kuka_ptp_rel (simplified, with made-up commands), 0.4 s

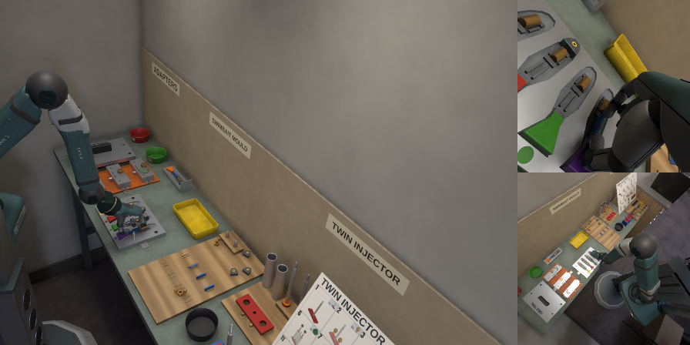R joints 77 38 137 -34 -15, 161 -417 23, -14 -10 -99, 42 -91 3, 17, tips 18 25 107, 17 68 108, 6 45 64. Torso joints 628. Base. Camera -960 -530 1069, 80 -22 -57, -18 -98 12

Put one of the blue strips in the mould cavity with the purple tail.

PTP_REL {A1 -0.02, A2 0.03, A3 -0.06, A4 0.03, A5 0.01}
GRIP(13.7)
SET_thumb({thumb_x -1.1, thumb_y -1.7, thumb_z -0.3})
SET_index({index_x -0.7, index_y 2.5, index_z 0.7})
